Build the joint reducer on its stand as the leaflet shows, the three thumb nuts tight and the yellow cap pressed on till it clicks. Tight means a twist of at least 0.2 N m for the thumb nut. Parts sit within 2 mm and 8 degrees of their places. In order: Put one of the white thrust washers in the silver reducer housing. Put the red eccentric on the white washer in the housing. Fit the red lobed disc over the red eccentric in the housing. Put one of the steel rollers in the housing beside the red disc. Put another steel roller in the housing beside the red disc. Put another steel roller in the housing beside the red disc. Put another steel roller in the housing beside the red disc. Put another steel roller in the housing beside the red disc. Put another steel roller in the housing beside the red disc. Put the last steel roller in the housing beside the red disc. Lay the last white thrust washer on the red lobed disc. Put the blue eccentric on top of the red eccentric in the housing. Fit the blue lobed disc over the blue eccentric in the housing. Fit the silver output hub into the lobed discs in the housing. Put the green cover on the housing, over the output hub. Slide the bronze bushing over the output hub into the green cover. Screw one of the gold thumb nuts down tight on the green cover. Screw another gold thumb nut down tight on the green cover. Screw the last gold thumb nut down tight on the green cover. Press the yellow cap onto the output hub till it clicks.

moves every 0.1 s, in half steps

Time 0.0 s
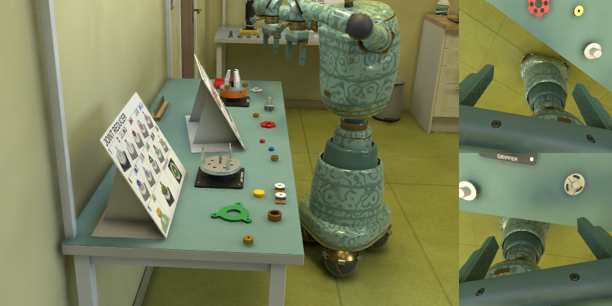C522 R554626867500600499470501595110e548586938 L570620778500600500469500595110e617575725

hold
R492494511500502500500
R478484528500506500500
R464474546500508500500 L502498500
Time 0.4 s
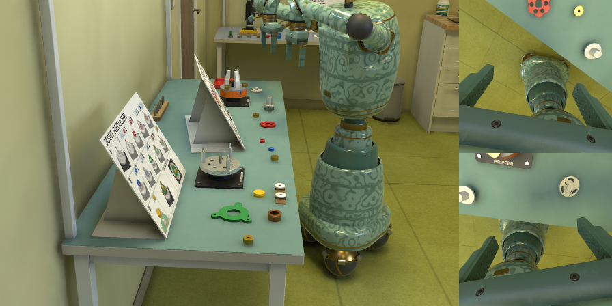C522 R551624871500600499472501596110e550585941 L570620778500600500469500595110e617575725

R456470554502510500500
R459472551502510500500
R470478537502508500500
R484488519
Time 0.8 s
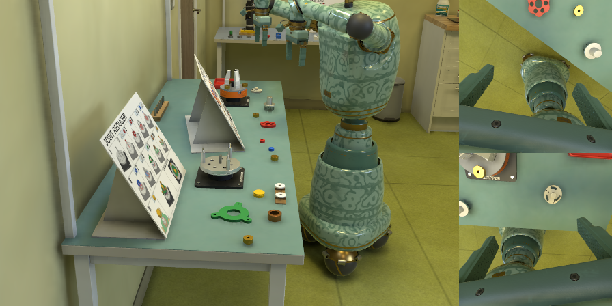C522 R543619880500600500478500598110e555583949 L570620778500600500469500595110e617575725

R494496507
hold
R502498500
hold
hold
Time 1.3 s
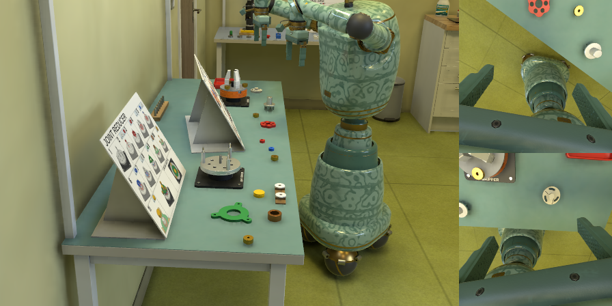C522 R543619881500600500478500598110e555582949 L570620778500600500469500595110e617575725

R500500500 L500500500
R500502500
Re502498502 Le500496500
Re504492503 L502500500e502492500
Re507486504 L502502502e502490500
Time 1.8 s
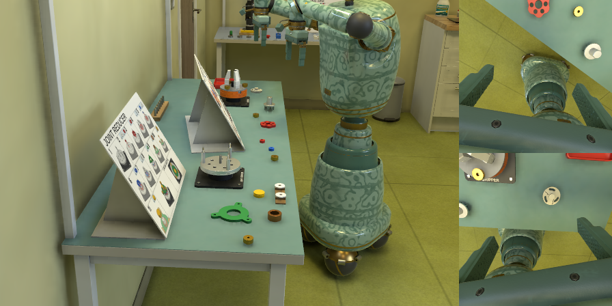C522 R542619880500600500478500598110e556581949 L570619778500600500469500595110e617574725

Re507486506 Le502490500
Re509480504 L500500500e504486501
R502502500e509480504 Le504486501
R502500500e509476504 L502498500e506484501
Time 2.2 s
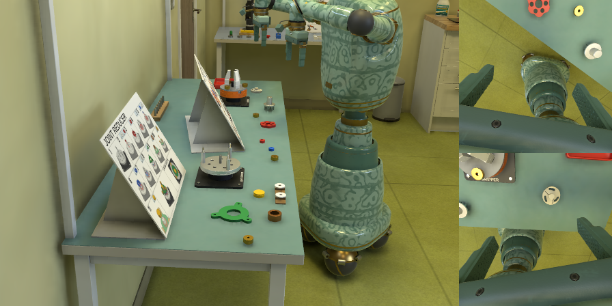C522 R542619880500600500478500598110e557577950 L570620778500600500469500595110e618571725

Re509476504 Le504486501
Re507478504 Le505484503
R500498500e508480502 L500498500e504486501
R502498500e506482501 Le504488503
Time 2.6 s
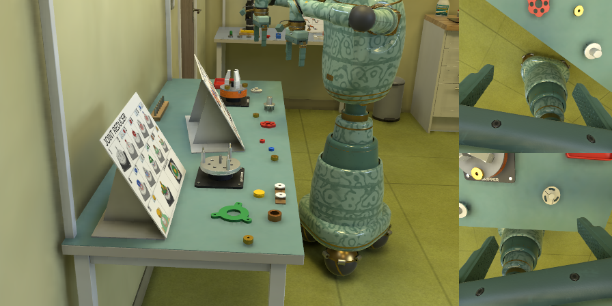C522 R542619880500600500478500598110e559572950 L570620778501600500469500595110e619568726

R504498501e506486501 Le504490501
Re504488501
L502498500
hold
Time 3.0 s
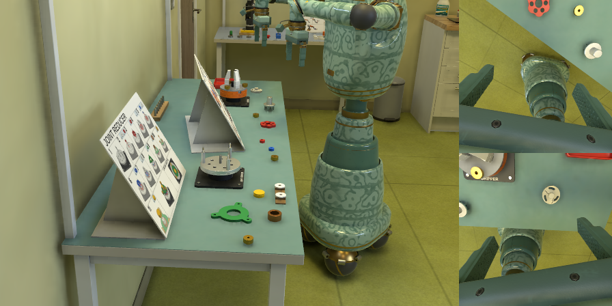C522 R543619881500600500478500598110e560570951 L570620778500600500469500595110e619566726

R500496500 L500496500
hold
hold
hold
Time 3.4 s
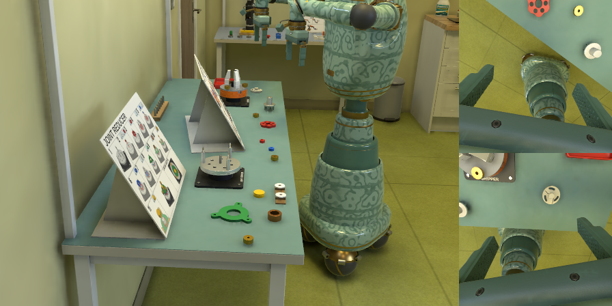C522 R543619881500600500478500598110e560570951 L570620778500600500469500595110e619566726

B500501500
B502505499
B506510497
B509517495
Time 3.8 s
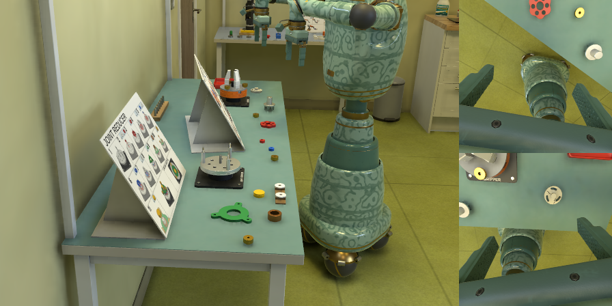C522 R542619878500600500479500598110e560570949 L569619776500600499469501595110e619566724

B512523493
B515529491
B518535489
B520539488
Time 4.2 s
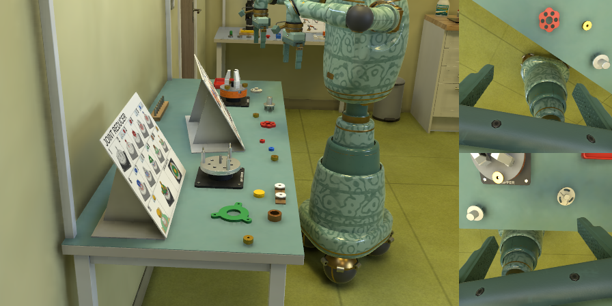C522 R540619867500600500482500598110e560570938 L565619764500600499472501596110e613566712

B523544487
B525548486
B526551485
B527552484
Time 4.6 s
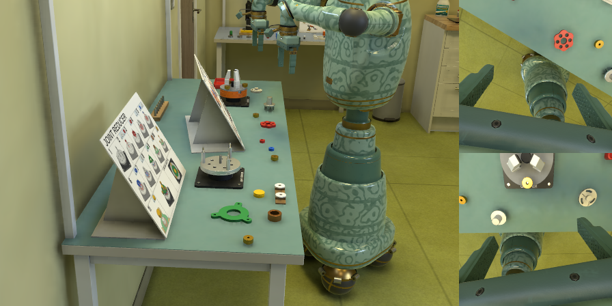C522 R537619848500600500486500599110e559570920 L557620745500600500476500597110e603566691

B528554484
B529556483
B529556483
B529555484
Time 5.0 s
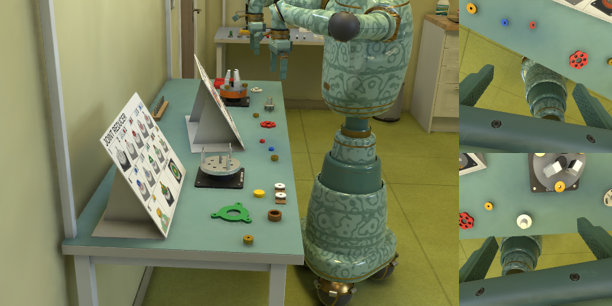C522 R532619828500600500491500600110e558570899 L546620723500600500481500598110e590566668

B528553485
B526550485
B525547485
B523544487
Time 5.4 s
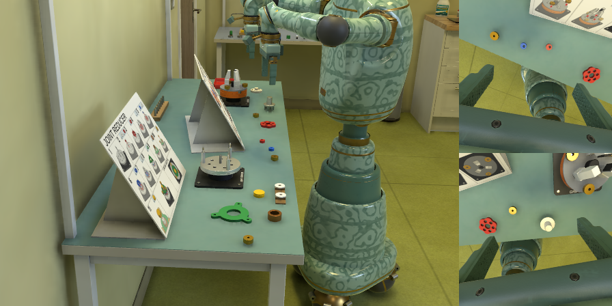C522 R527619811500600500495500600110e555570879 L536620705500600500485500599110e578566647

B520540489
B518535489
B515529491
B512523493
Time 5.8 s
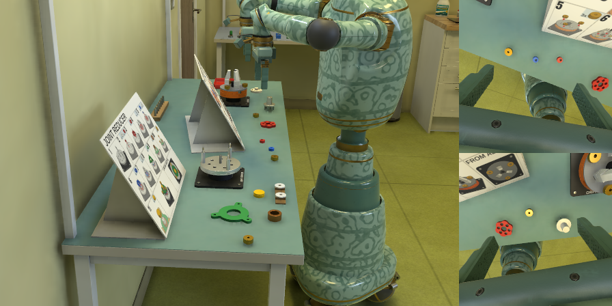C522 R523619799500600500498500600110e553570866 L529620693500600500488500599110e568566633

B509518495
B505511497
hold
hold
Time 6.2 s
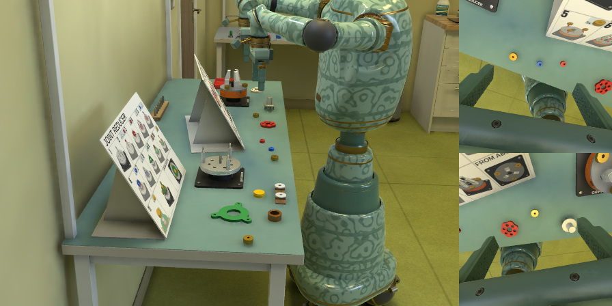C522 R522619795500600500499500600110e553570861 L528620690500600500489500599110e565566628

hold
hold
hold
hold
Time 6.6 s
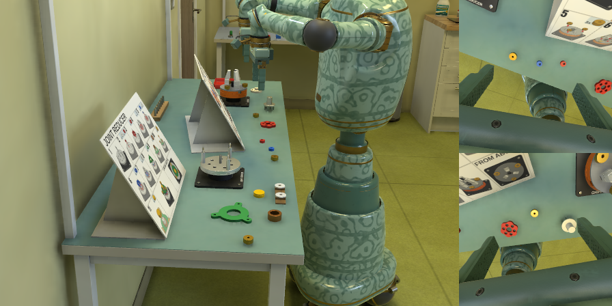C522 R522619795500600500499500600110e553570861 L528620690500600500489500599110e565566629

hold
L504512480500502500460
L509530455500502500460
L516550424500504500460
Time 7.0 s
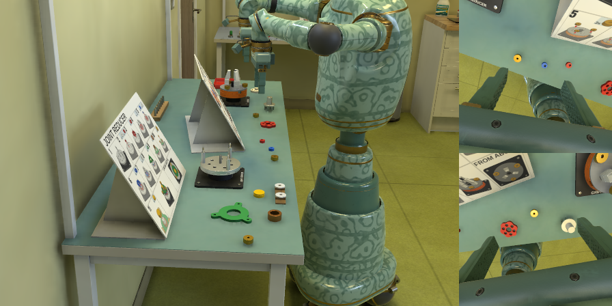C522 R522619796500600500499500600110e553570861 L529624684500600500490500600070e568568626

L519562402500506500468
L521570392500508500500
L522574386500508500500
L522574386500508502500
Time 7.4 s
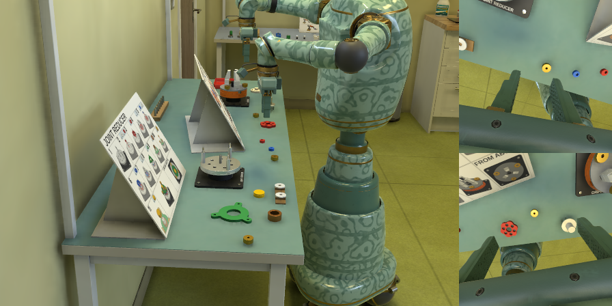C522 R522619796500600500499500600110e553570861 L533639661501600500496500600042e585577614

L522576384500506502500
L522574386500506500500
L522574386498508500500
L521574388498508502500
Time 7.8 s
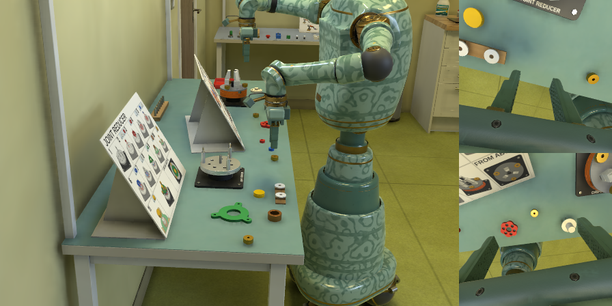C522 R522619796500600500499500600110e553570861 L538656636501600500502500600042e601582609

L520572394500506502500
L517566408500506502500
L513558427500506502500
L507544455
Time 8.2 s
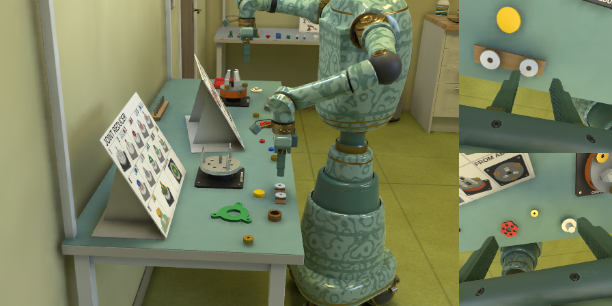C522 R522619796500600500499500600110e553570861 L542669618500600500506500600042e607584608

L503530476
L500516492
hold
hold
hold
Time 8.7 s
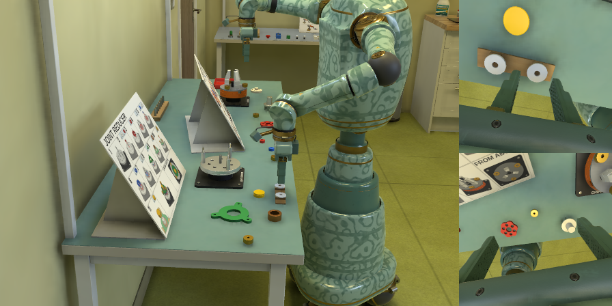C522 R522619796500600500499500600110e553570861 L542672616500600500506500600042e606585608

hold
L500514502
L499526504
L499528504
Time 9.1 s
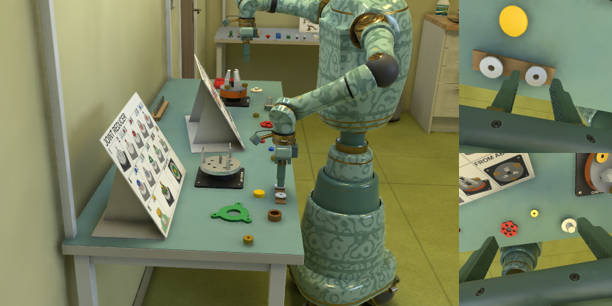C522 R522619796500600500499500600110e553570861 L542676616500600500506500600042e605586608

L500522502
hold
L500502500
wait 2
L500500500500500500460
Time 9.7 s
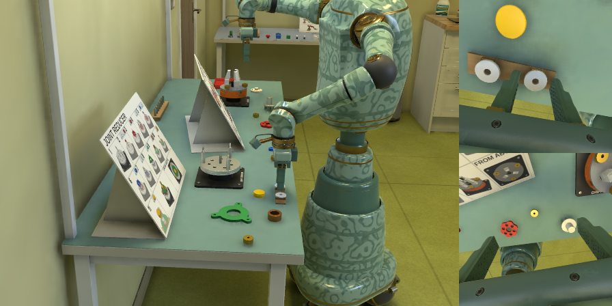C522 R522619796500600500499500600110e553570861 L542678617500600500506500600042e604587609

L502500500500500500460
L502498500500500500466
hold
L498488502
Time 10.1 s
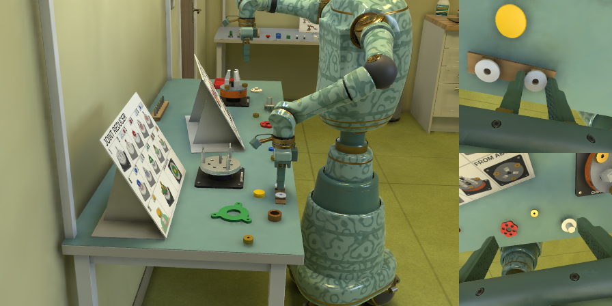C522 R522619796500600500499500600110e553570861 L542678617500600500506500600030e604587609

L495470503
L484446509
L463426519
L437422530
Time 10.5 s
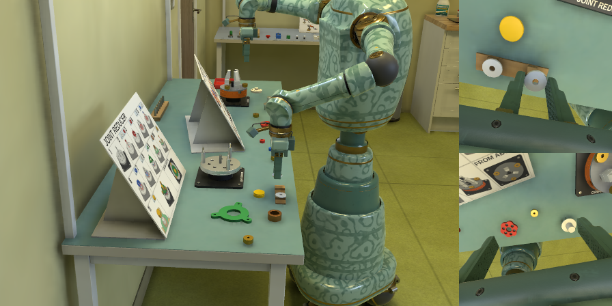C522 R522619796500600500499500600110e553570861 L538668618499600500506500600030e604585608

L416434542e429494518
L400448548
L393458551500502500500
L398466550
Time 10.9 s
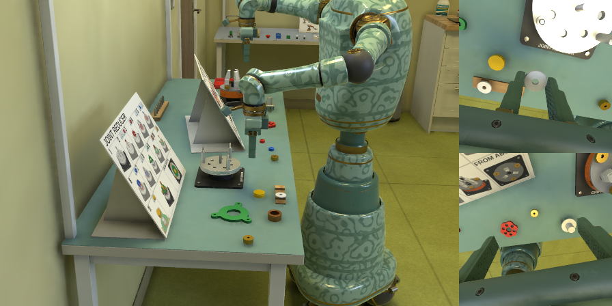C522 R522619796500600500499500600110e553570861 L518656628501600500507499600030e587584614

L402472547
L416488542
L436510532
L461526518
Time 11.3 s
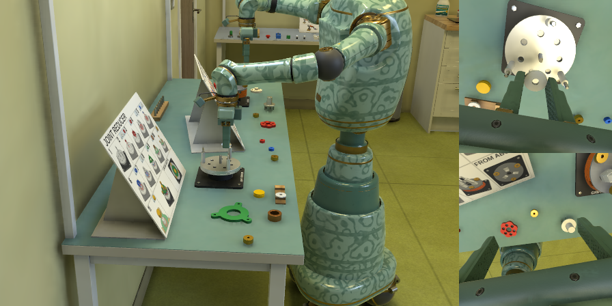C522 R522619796500600500499500600110e553570861 L500654636501600500507500600030e570586625

L482530508
L496522501
L500510500
hold
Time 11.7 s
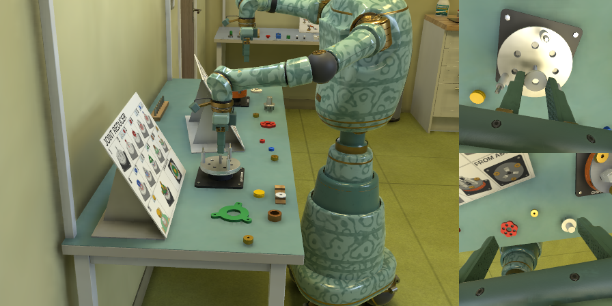C522 R522619796500600500499500600110e553570861 L497658638500600500507500600030e567588628

hold
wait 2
L500502500
L500506500498500498500
L500510500
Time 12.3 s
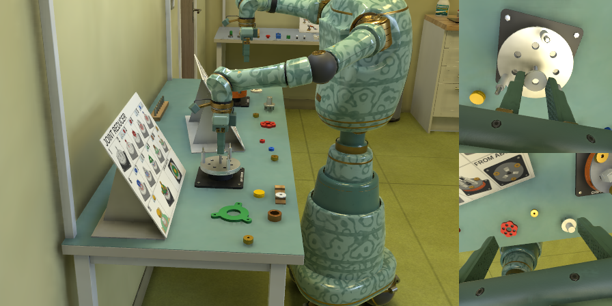C522 R522619796500600500499500600110e553570861 L497659637501600500507500600030e567589628

L500512500498500500500
L500510500
hold
L502502500
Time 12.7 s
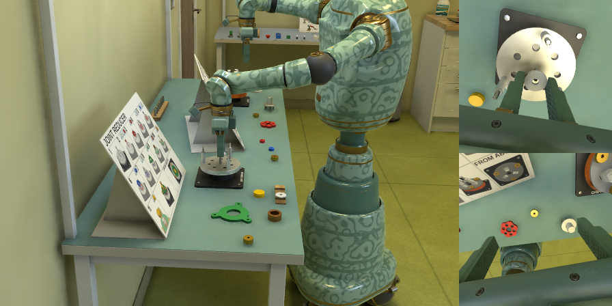C522 R522619796500600500499500600110e553570861 L497661637501600499507501600030e567590629

L502502500
L502504500
L500506500
L500506500
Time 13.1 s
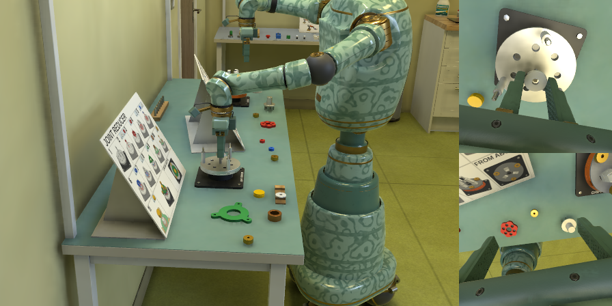C522 R522619796500600500499500600110e553570861 L497662637501600499507501600030e567590629

L502510500
L502514500
L502512500
L502510500
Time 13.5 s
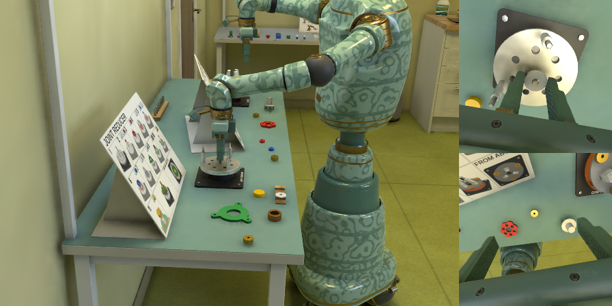C522 R522619796500600500499500600110e553570861 L497664637501600499507501600030e566591630

L502510500
L502512500
L502512498
L502510498
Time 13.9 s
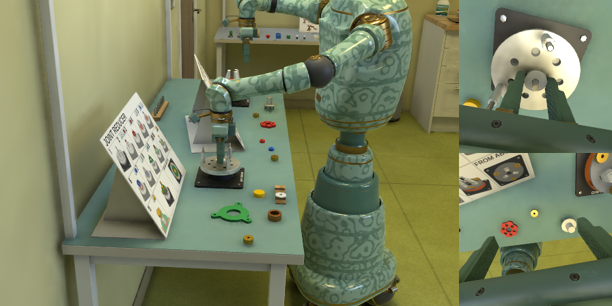C522 R522619796500600500499500600110e553570861 L497667637501600499507501600030e566593630

L504510501
L504508501
hold
hold
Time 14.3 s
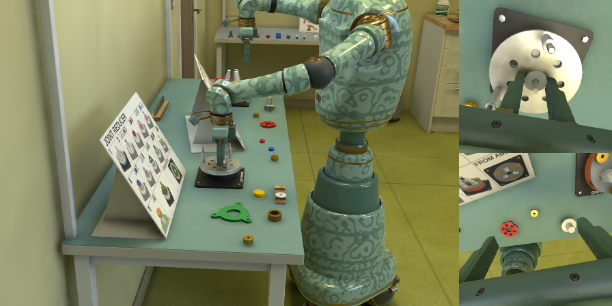C522 R522619796500600500499500600110e553570861 L497668637500600499507501600030e566593630

hold
L502500500500500500510
L502500500500500500506
hold
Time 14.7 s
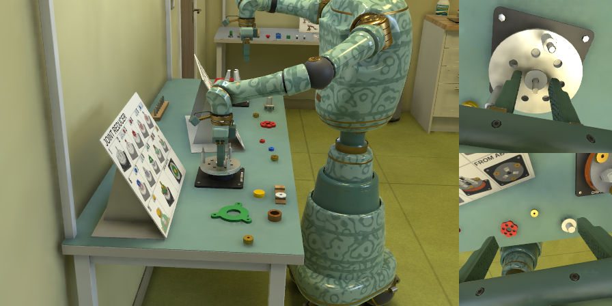C522 R522619796500600500499500600110e553570861 L497668637500600499507501600036e566593630

hold
hold
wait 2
L502476500
L502450500
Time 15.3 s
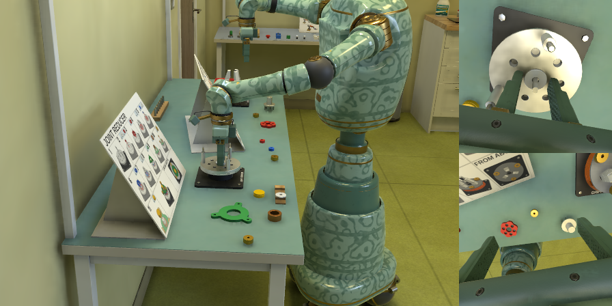C522 R522619796500600500499500600110e553570861 L497667637500600499507501600036e566593630

L507426508500502500500
L512420523500506498500
L526442550500512498500e514468482
L541472578500520500500e513478484
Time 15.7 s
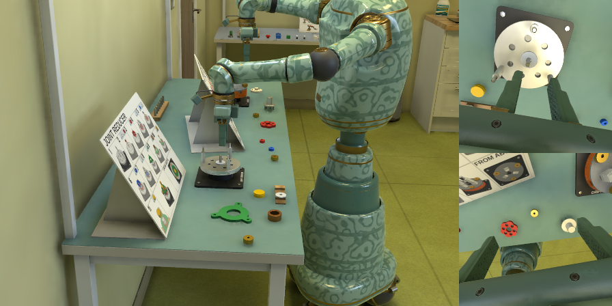C522 R522619796500600500499500600110e553570861 L500652643500600499511501599036e569586626

L552498601500526500500
L560512615502528498500
L564520622502530498500
L564522624500530498500
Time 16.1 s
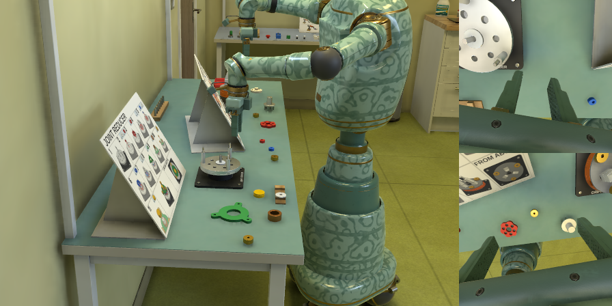C522 R522619796500600500499500600110e553570861 L511654666500600499531501595036e570586625

L562520623500530498500
L564520624502530498500
L564520624502530498500
L563522619502528498500
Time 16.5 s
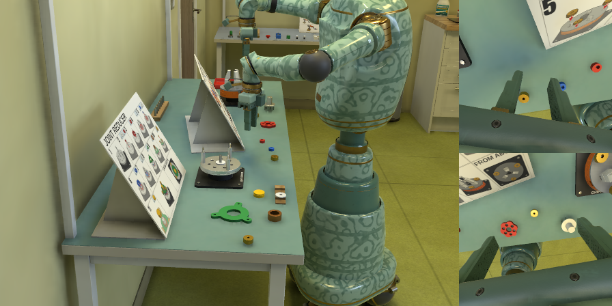C522 R522619796500600500499500600110e553570861 L524658692500600499551501586036e563589633

L559530617502528500500
L555542606502526500500
L544554583500520498500
L529560555500514498500
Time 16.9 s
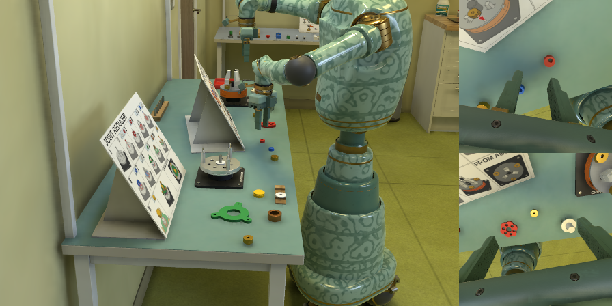C522 R522619796500600500499500600110e553570861 L535667714500600499566500575036e555597646

L515550528502508500500
L506534509
L502518502
hold
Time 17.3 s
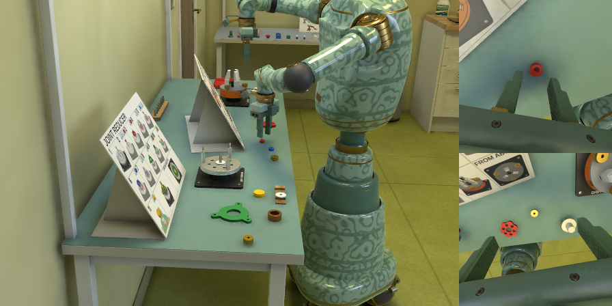C522 R522619796500600500499500600110e553570861 L537675717500600500568500573036e555602650

hold
hold
hold
hold
L498506502500510500497
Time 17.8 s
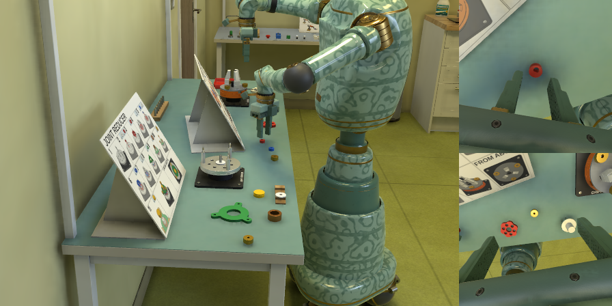C522 R522619796500600500499500600110e553570861 L537675717500600500569500572036e555603650

L496514501500520500500
L496520501500520500500
L498522502500516500500
L500522502
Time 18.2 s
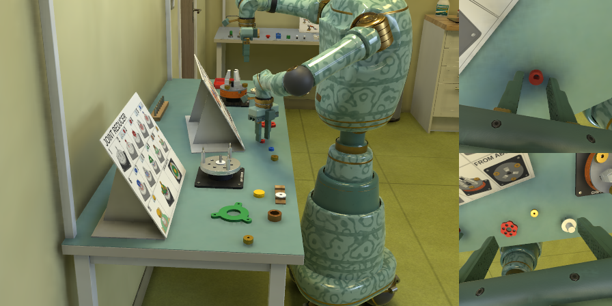C522 R522619796500600500499500600110e553570861 L536680718501600500578500563033e556605651

L500518500
L500510500
hold
hold
hold
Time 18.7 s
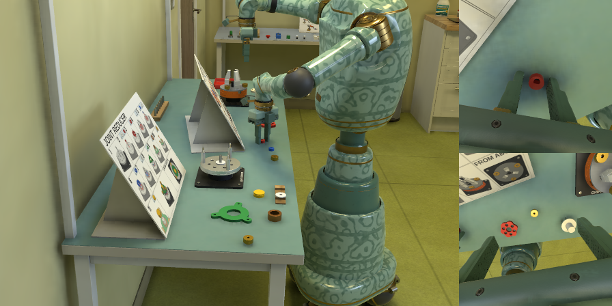C522 R522619796500600500499500600110e553570861 L536682718500600500578500563033e556607652

L502500500500500500467
hold
hold
hold
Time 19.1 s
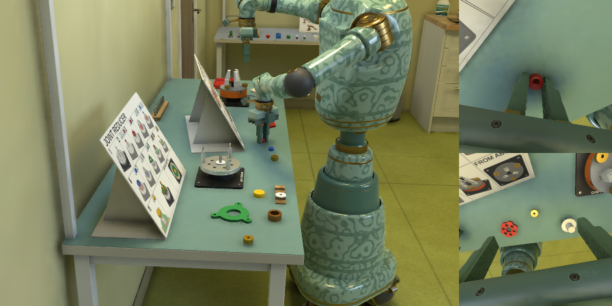C522 R522619796500600500499500600110e553570861 L536682718500600500578500562019e556607652

L498486498
L497462495500496500500
L490436478500482500500
L478418450500458500500
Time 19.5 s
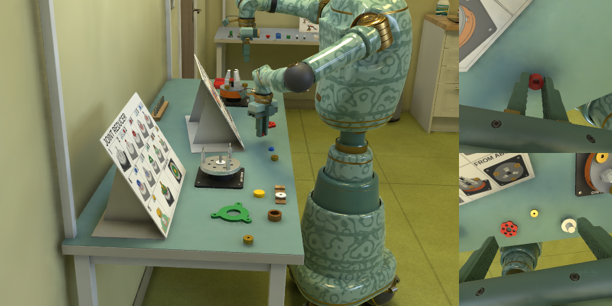C522 R522619796500600500499500600110e553570861 L534672715500600500572500570019e555602649

L462420420500434500500
L448438397500412500500
L443458382498398498500
L440470375498394498500
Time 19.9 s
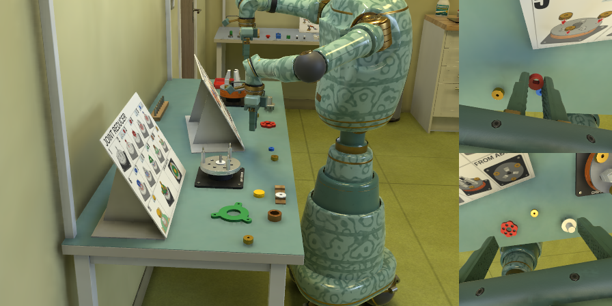C522 R522619796500600500499500600110e553570861 L523660692500600500513500599019e561590635

L438474375500394500500
L438474377500394502500
L438472377498394500500
L438474375498394500500
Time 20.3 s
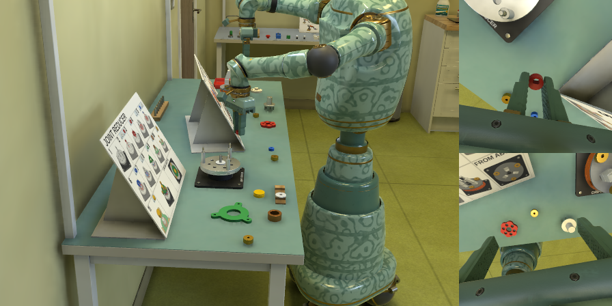C522 R522619796500600500499500600110e553570861 L510655666501600500439500579019e568584627

L440476379500396500500
L443480384500400502500
L450494399498414502500
L463522423498434500500
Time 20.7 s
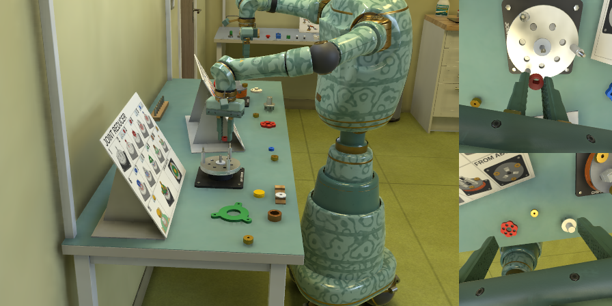C522 R522619796500600500499500600110e553570861 L499652643501600500403500523019e568581626

L477538452498458500500
L488540479498480502500
L497528495
hold
